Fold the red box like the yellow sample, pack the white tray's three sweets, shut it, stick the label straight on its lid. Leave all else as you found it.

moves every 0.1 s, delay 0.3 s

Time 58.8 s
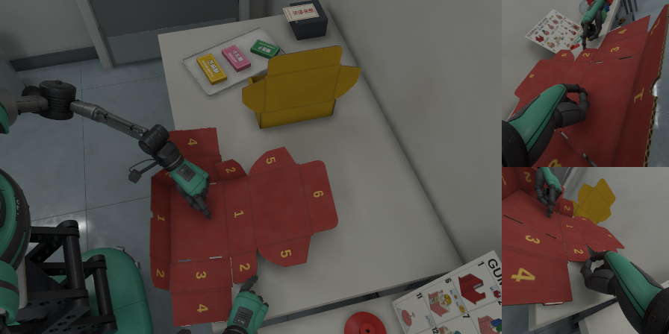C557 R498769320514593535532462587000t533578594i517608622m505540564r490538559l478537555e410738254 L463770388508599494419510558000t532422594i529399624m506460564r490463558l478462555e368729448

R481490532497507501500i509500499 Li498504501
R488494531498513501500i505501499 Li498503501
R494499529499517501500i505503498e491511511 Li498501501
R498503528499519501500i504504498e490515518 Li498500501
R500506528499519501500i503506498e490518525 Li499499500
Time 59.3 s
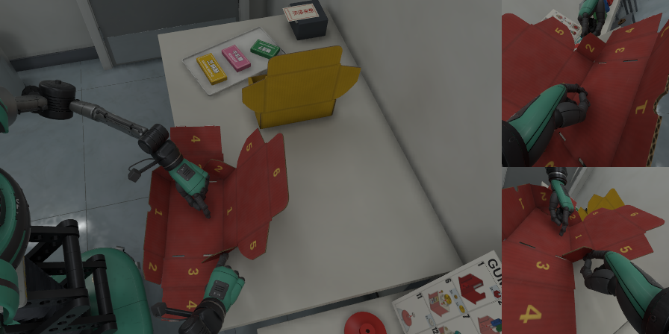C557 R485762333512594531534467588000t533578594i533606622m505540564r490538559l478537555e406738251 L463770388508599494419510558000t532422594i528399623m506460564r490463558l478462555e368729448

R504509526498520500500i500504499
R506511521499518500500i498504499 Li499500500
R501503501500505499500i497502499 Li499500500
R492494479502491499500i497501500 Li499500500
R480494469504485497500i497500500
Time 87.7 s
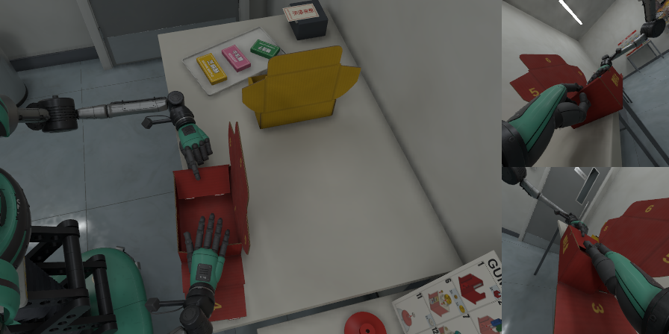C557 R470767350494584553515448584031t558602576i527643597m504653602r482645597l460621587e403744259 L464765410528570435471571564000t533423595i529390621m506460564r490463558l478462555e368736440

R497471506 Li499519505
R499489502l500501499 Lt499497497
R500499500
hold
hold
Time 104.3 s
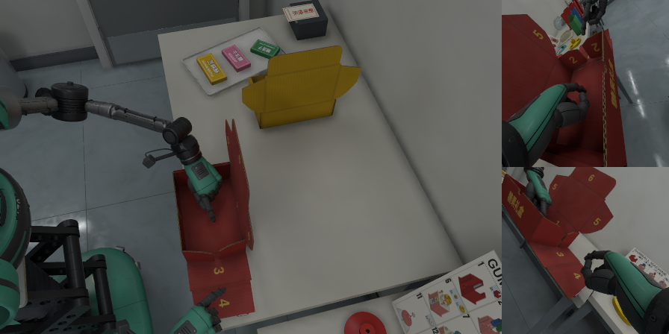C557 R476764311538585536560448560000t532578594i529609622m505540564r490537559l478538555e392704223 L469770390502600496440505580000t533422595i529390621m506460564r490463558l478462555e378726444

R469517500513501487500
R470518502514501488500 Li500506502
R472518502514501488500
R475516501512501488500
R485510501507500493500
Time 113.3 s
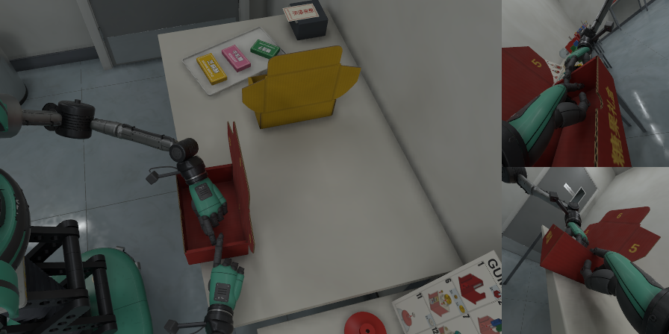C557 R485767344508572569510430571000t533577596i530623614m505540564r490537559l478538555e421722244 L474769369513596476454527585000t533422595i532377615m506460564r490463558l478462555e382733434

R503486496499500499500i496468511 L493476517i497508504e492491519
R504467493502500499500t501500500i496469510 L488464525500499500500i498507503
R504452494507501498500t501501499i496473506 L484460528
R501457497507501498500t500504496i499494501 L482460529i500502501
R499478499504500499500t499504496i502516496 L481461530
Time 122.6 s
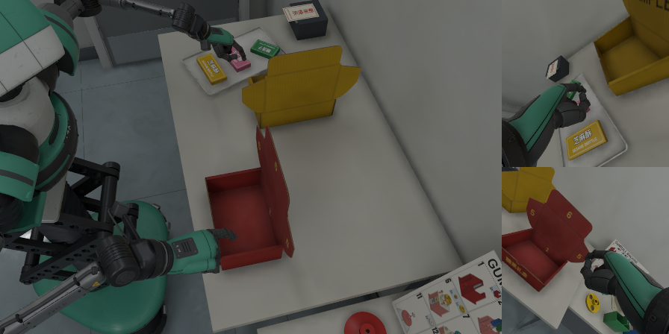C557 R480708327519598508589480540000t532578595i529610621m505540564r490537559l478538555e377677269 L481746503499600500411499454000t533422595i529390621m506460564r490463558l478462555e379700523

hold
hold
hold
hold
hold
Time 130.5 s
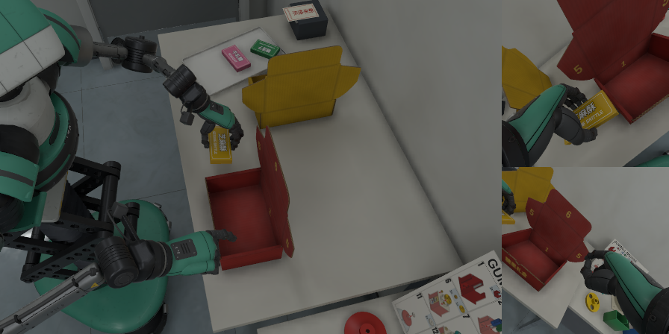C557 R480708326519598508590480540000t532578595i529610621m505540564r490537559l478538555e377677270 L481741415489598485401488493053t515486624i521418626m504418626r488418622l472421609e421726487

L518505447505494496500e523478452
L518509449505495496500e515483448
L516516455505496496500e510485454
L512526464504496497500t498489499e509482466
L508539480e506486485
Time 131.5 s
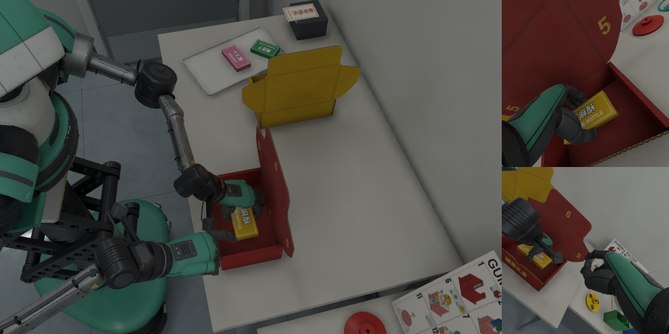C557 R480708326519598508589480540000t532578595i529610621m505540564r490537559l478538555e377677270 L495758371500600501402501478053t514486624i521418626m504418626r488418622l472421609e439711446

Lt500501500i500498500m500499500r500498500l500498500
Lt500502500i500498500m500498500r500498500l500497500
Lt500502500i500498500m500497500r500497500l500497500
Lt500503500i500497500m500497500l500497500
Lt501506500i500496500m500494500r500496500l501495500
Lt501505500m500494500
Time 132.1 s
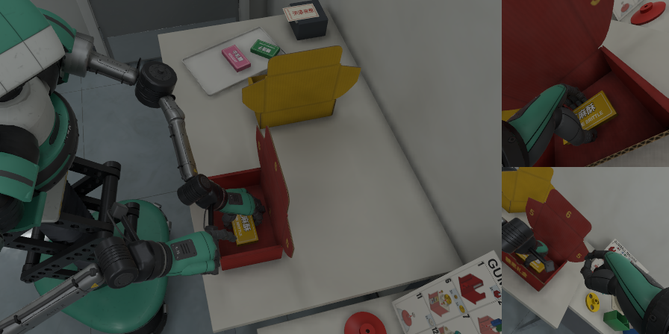C557 R480708326519598508589480540000t532578595i529610621m505540564r490537559l478538555e377677270 L496767371500600500402500478059t514489624i521415625m504416625r487416622l472418609e439712446

Li500499500m500494500
Ll500499500
Ll500499500
Lm501500500l500498500
Ll500498499
Lm500501500
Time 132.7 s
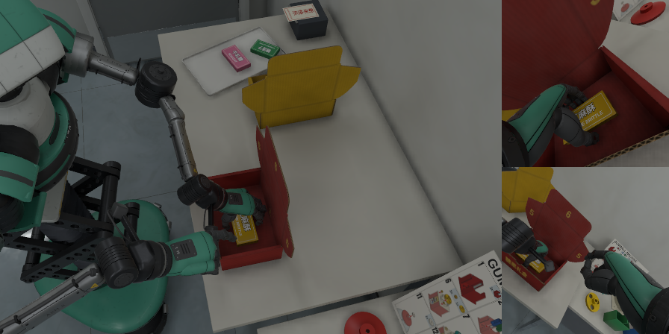C557 R480708326519598508589480540000t532578595i529610621m505540564r490537559l478538555e377677270 L496767371500600500402500478070t515495624i521412625m504408625r487412622l473412609e439712446

L500496500t500501500i500498500m500499500r500498500l499497499
L500477500m499500500e506486503
L499455501t500502500i500498500r500497500l499495498e511472505
L498445504m500501500e511470508
L496448509t500499500i500502500m500503500r500502500l500499500e508477512
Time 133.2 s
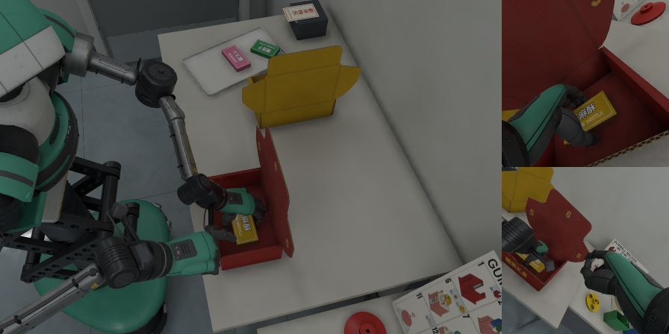C557 R480708326519598508589480540000t532578595i529610621m505540564r490537559l478538555e377677270 L495766371500600500402500478071t515495624i521411625m504408625r487411622l473412609e439712446

L491456521t500497500i500502500m500501500
L487463535499500500500t501492500i500504500m500501500
L485469544498501499500t500499500i500501500m500501500
L485471547t500502500m500502500
L485473548499501500500i500499500e490491548
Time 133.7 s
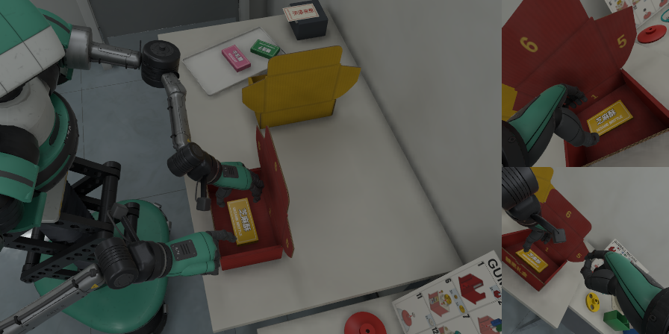C557 R480708326519598509589480540000t532578595i529610621m505540564r490537559l478538555e377677270 L493740377501600500402500478069t515494624i521412625m504410625r487411622l473410609e444700453

L487474549i500499500r500499500e487490547
L489476551499500500500e483492547
L491478552e480494546
L493480553499500501500e476494544
L494482553e472493543
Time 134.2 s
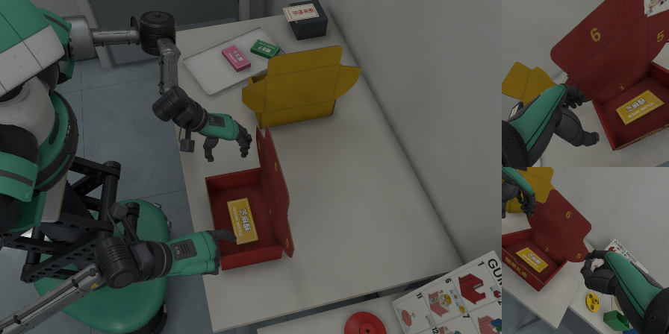C557 R480708326519598509589479540000t532578595i529610621m505540564r490537559l478538555e377677270 L486726402502600496402501479068t515495625i521412625m504412625r487411622l473410609e440697478

L496485554499499500500
L497488555i500499500m500499500l500499500
L499492556500499500500
L501494556500499500500
L503497556500498500500
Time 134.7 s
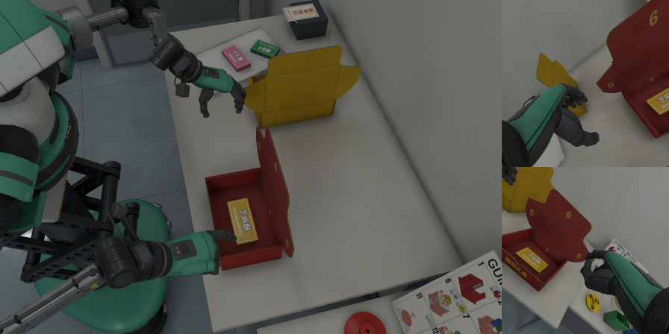C557 R480708326519598509589479540000t532578595i529610621m505540564r490537559l478538555e377677270 L483716430502600494402501479068t515495624i521412625m504412625r487411622l473409609e427693501

L504500556500497500500t500501500e461491524
L505505555500497501500
L506508555500497501500
L507512554500496500500
L507515553501496500500
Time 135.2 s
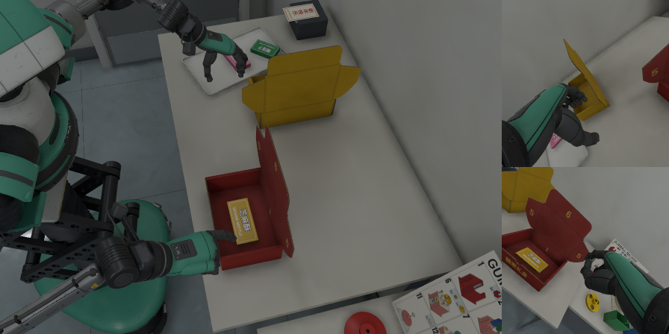C557 R480708326519598509589480540000t532578595i529610621m505540564r490537559l478538555e377677270 L485715460503600494403501475069t515495625i521411625m504411625r487411622l473410609e406691518

L506518552501496500500
L506521551501495500500
L505524550501494500500
L504527548501494501500i500499500r500499500
L503529547502493501500
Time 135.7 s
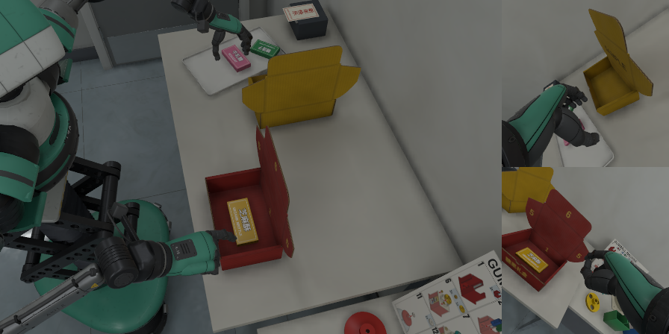C557 R480708326519598508589479540000t532578595i529610621m505540564r490537559l478538555e377677270 L488723488502600494405500469069t515495625i521411625m504411625r487411622l473410609e390688524

L502531546502493500500
L501532544502493500500
L499534543502492501500t500501500m500499500l500498499
L496536542502491501500
L495535538502492500500
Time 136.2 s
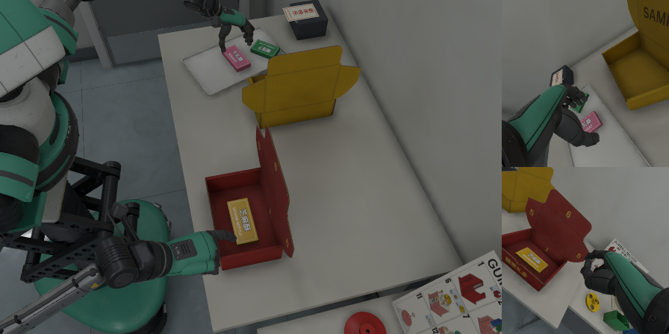C557 R480708326519598508589479540000t532578595i529610621m505540564r490537559l478538555e377677270 L490738513501600497409500458070t515495625i521410625m504411625r487410622l473410609e384688525

L496522524502495500500l499497499
L499508509
hold
hold
L500499499
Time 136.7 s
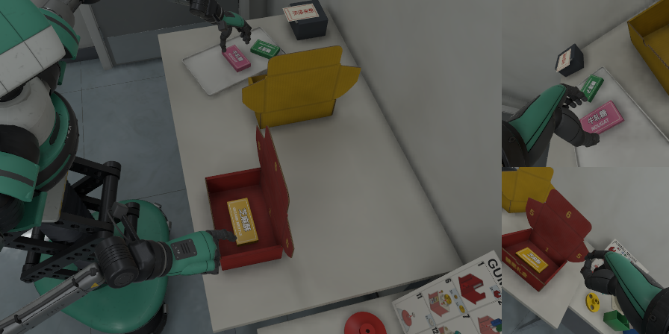C557 R480708326519598508589480540000t532578595i529610621m505540564r490537559l478538555e377677270 L489753531500600500415500448071t515496625i521410625m504410625r487410622l473410609e383690525

hold
L500499500
L500498500
hold
hold
hold
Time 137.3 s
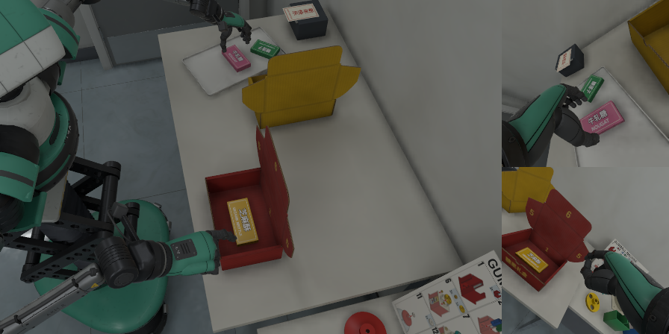C557 R480708326519598508589480540000t532578595i529610621m505540564r490537559l478538555e377677270 L489753531500600500415500448071t515496625i521410625m504410625r487410622l473410609e383690525

L501516499t500498500i500501500m500501500r500501500l500499500
L502531497500501500500t501493500i500504500m500502500r500503500l500501500
L501534497t501500500i500501500m500501500e507507498
L500527499t500496500i500503500m500502500
L500515500t500501500i500501500
hold
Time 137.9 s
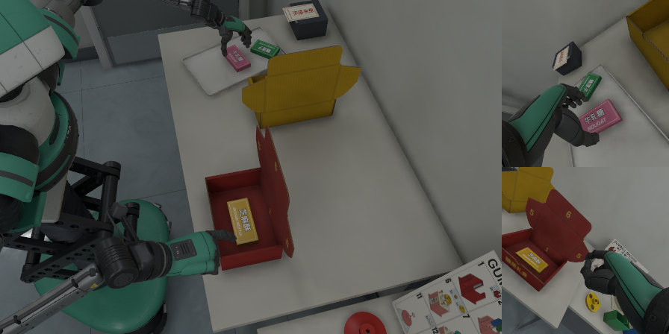C557 R480708326519598508589479540000t532578595i529610621m505540564r490537559l478538555e377677270 L489759530500600500415500448067t515494625i521412625m504411625r487411622l473410609e385692525

Li500499500
Lt500498500i500502500m500503500r500502500l500503500
Lt500497500m500501500r500503500
Lt500492500i500504500m500502500
Lt500499500i500501500
Lt500496500i500503500m500503500r500503500l500503500
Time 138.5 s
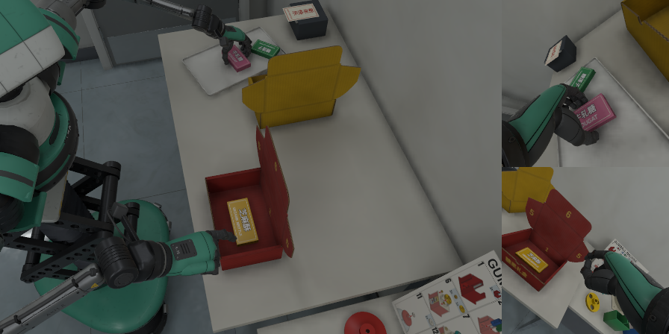C557 R480708326519598508589480540000t532578595i529610621m505540564r490537559l478538555e377677270 L489767530500600500414500448063t515492625i521414625m504414625r487414622l473413609e386694524

Lt500492499i500506500m500504500
Lt500489499i500507500m500504500
Lt500501500i500501500m501500500r500503500l500502500
Lt500499500m500501500l500504500
Lt500495500i500503500m500502500r500506500l500505500
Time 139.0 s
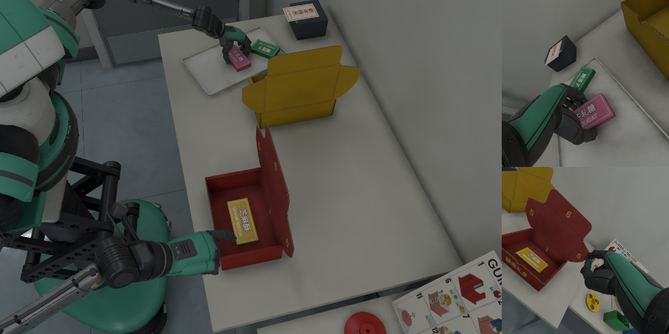C557 R480708326519598508589480540000t532578595i529610621m505540564r490537559l478538555e377677270 L489767530500600500414500448052t515485624i521419626m504418625r487418622l473417609e386694524

Lt501489499i499506500m500503500r500501499
Lt501487498m500503499r500501499
Lt500487498i500506499m500503499
Li500507499l500501500
L500497500m500504500
L500484500
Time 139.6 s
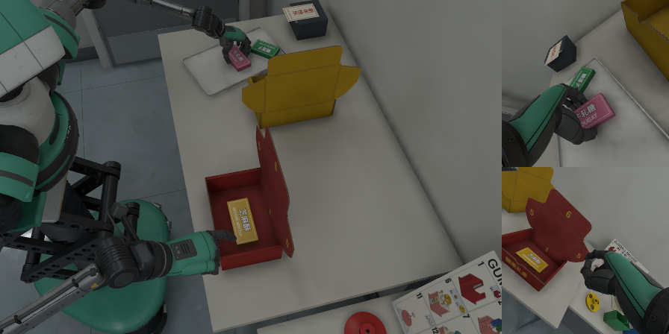C557 R480708326519598508589480540000t532578595i529610621m505540564r490537559l478538555e377677270 L489767530500600500414500448050t516484624i521419626m504419625r487419621l473422609e386694524

L500469500
L500461500
L499463499
L500476499
L500491500
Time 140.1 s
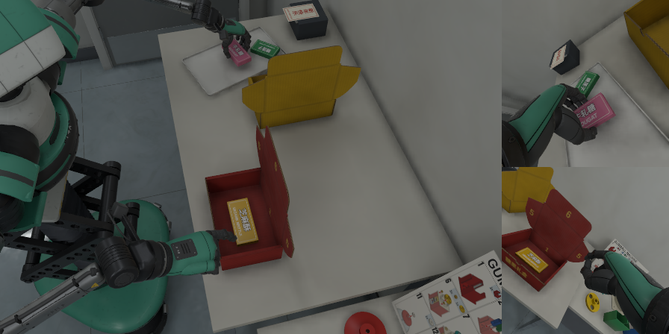C557 R480708326519598508589480540000t532578595i529610621m505540564r490537559l478538555e377677270 L490759530500600500414500448049t515484624i521420625m504419625r487419621l473423609e385692525

hold
hold
hold
hold
L496495478499501501500
L492491456498503503500
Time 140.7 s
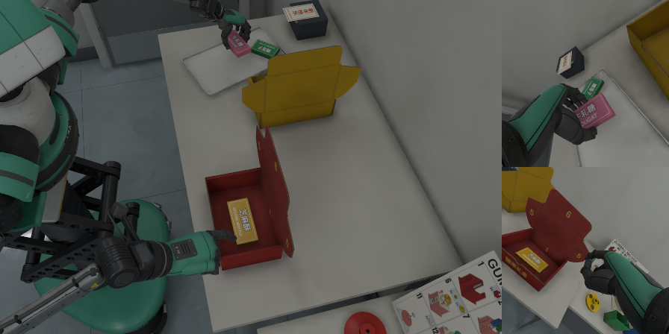C557 R480708326519598508589480540000t532578595i529610621m505540564r490537559l478538555e377677270 L489751530500600500414500448049t515484624i521420625m504419626r487419621l473423609e383689525

L489488446498504504500
L489488446498503504500
L490490446497503504500
L490491446497503503500
L490491446497503503500
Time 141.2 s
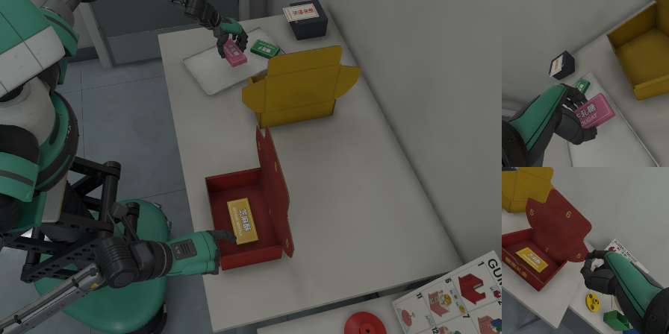C557 R480708326519598508589480540000t532578595i529610621m505540564r490537559l478538555e377677270 L486747513496600498413496452049t515484624i521420625m504419626r487419621l473423609e383689525

L491491446498503503500e518503496
L492491445498504503500e522505494
L492492445498503503500
L493494446498503502500
L495494446498503501500
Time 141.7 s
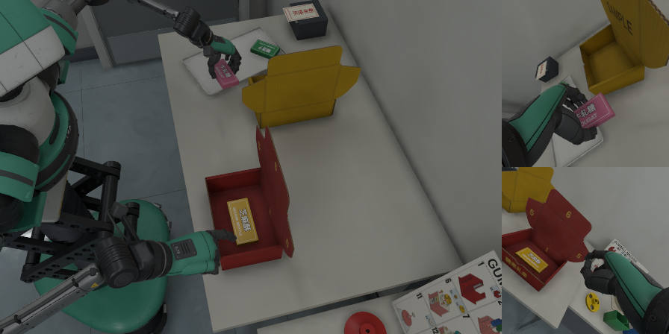C557 R480708326519598508589480540000t532578595i529610621m505540564r490537559l478538555e377677270 L481742484491599494410489457049t515484624i521420625m504419626r487419621l473423609e389691524

L496495445498503501500
L497496445499503501500
L499497445499503501500e539510475
L501498444499503500500e539509471
L504499445500503499500e539509466
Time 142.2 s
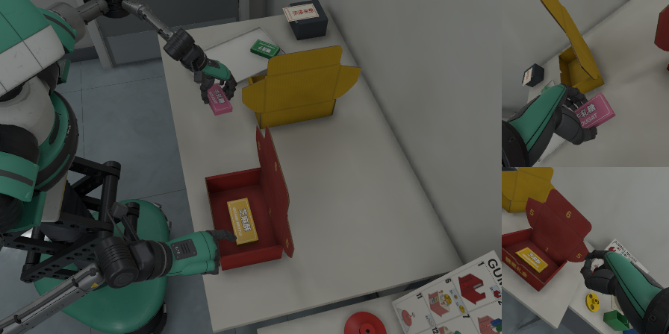C557 R480708326519598508590480540000t532578595i529610621m505540564r490537559l478538555e377677270 L477739455488599492409486462049t515484624i521420625m504419626r487419621l473423609e404697518

L505500445500503499500t499489498m500504499e537509462
L508501445500503498500e535507459
L510503445501503498500e532505457
L512504446501503497500
L514504447501503497500
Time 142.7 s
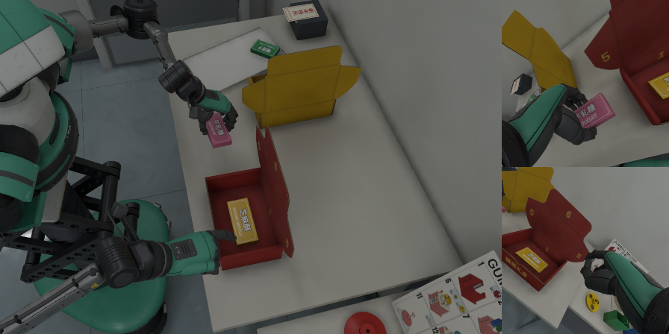C557 R480708326519598508590480540000t532578595i529610621m505540564r490537559l478538555e377677270 L478739426488599493407486467049t515484624i521420625m504419625r487419621l473423609e424702501

L515504448501503496500
L517505448502503496500
L519505448502504496500e515495451
L520507449501504496500e511493451
L520508451501504495500e507494453
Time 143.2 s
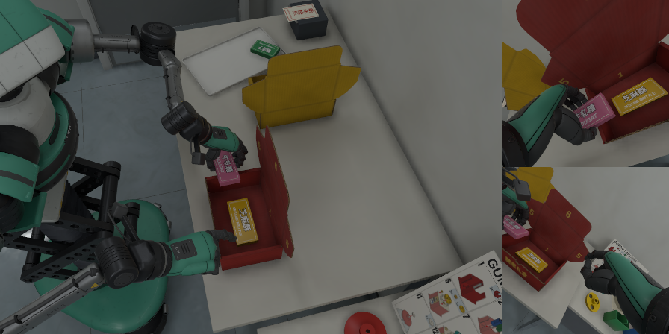C557 R480708326519598508590480540000t532578595i529610621m505540564r490537559l478538555e377677270 L485741398493600496404492472049t515484624i521420625m504420625r487419621l473423609e438705477

L518513456501503495500
L512528472501502497500e500502471
L506542489e498505488
L503542500e497509497
L501532502t500491499i500505499m500502499r500501500e496510499
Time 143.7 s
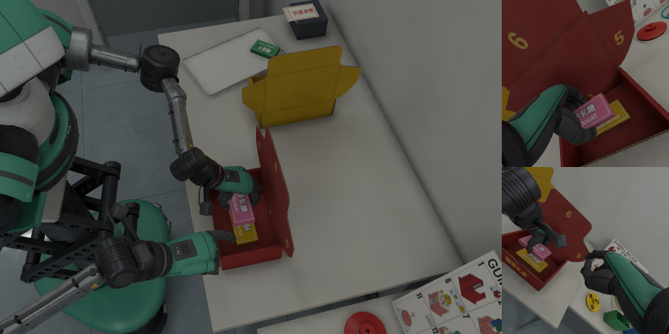C557 R480708326519598508590480540000t532578595i529610621m505540564r490537559l478538555e377677270 L495746372499600500403499478049t515484624i521420625m504420625r487419621l473423609e443702451

L500518502t500497500i500502500m500501500r500501500
Lt500501500i500499500m500499500r500499500l500499500
Lt500501500i500499500m500499500r500498500l500498500
Lt500501500i500498500m500498500r500497500l500497500
Lt500502500i500497500m500497500r500497500l500497500
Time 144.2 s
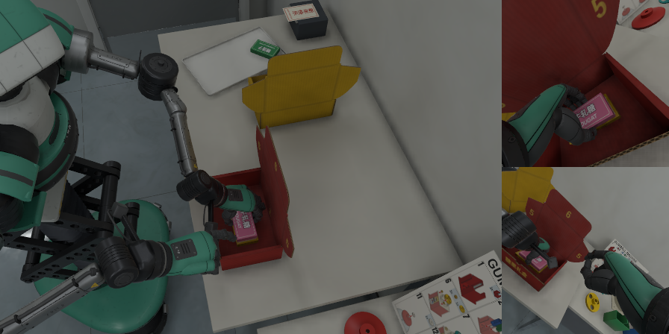C557 R480708326519598508589480540000t532578595i529610621m505540564r490537559l478538555e377677270 L496762371500600500402500478051t515485624i521419625m504419625r487419621l473423609e442706447

Li500498500m500498500r500499500
Lt500502500m500500501l500498500
Lt500503500i500499500m500499500r500499500l500493500
Lt500505500i500497500m500497500r500496500l501495501
Ll500494500
hold
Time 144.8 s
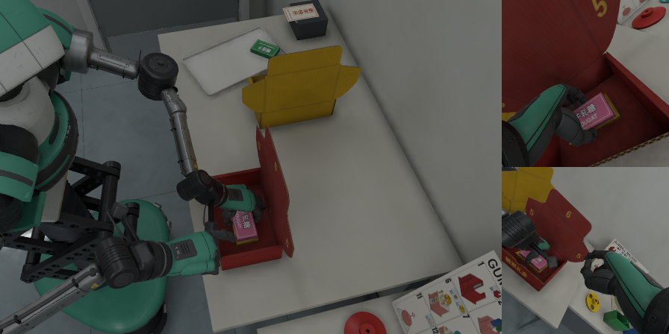C557 R480708326519598508589480540000t532578595i529610621m505540564r490537559l478538555e377677270 L496762371500600500402500478057t515488624i521416625m504416625r487416621l473419609e442706447

hold
hold
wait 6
L500477500t501502500i500498500m500498500r500498500l500499500
L499455502
L495452510500499500500t500502500l500499500
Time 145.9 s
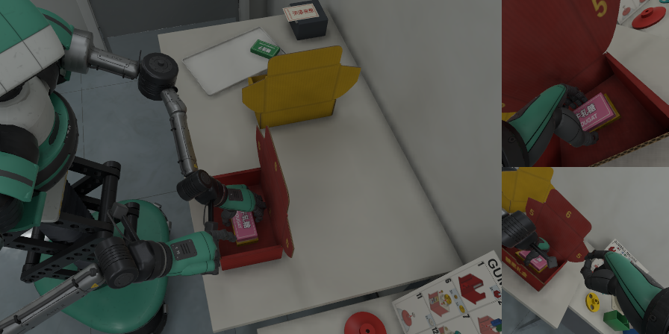C557 R480708326519598508589480540000t532578595i529610621m505540564r490537559l478538555e377677270 L496762371500600500402500478065t514493624i521413625m504413625r487412621l472410609e442706447

L489464521500498502500t500499500i500501500m500501500r500502500l500501500e505486523
L484478536499496503500e501493536
L480488547498495504500e496500546
L478494552498494504500e491503549
L478496553499494505500l500499500e488503548
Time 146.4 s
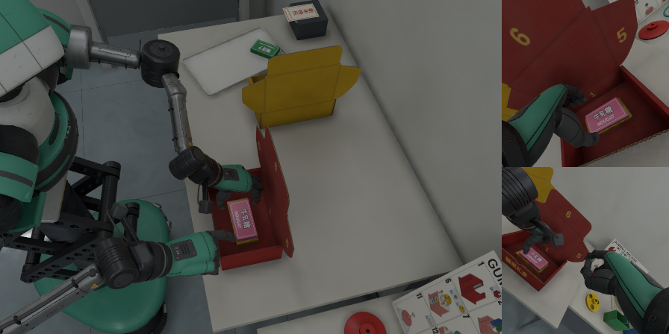C557 R480708326519598509589479540000t532578595i529610621m505540564r490537559l478538555e377677270 L493744377499600499403499476067t515494624i521412625m504412625r487412621l473411609e444700453

L480496554500494505500r500499500e485502547
L482497554500494505500e482501547
L484497555499494505500e478499546
L485497556500494505500t500501500e474498545
L487498556500494504500e471496542
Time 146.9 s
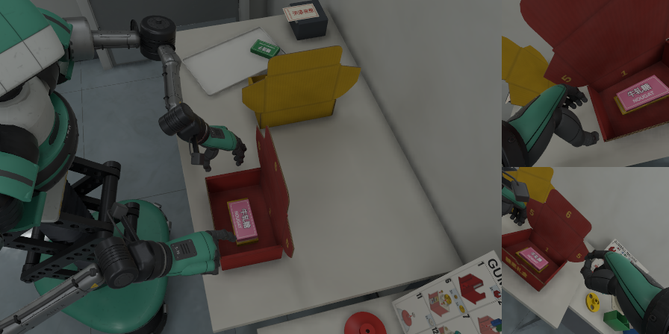C557 R480708326519598509589479540000t532578595i529610621m505540564r490537559l478538555e377677270 L482741404493600496406492466066t515493624i521413625m504413625r487412621l472410609e439700478

L489500556500494504500e469495540
L493500556501494504500e468493537
L496500556501494504500i500499500m500499500
L499501556501494504500
L501502556501494503500
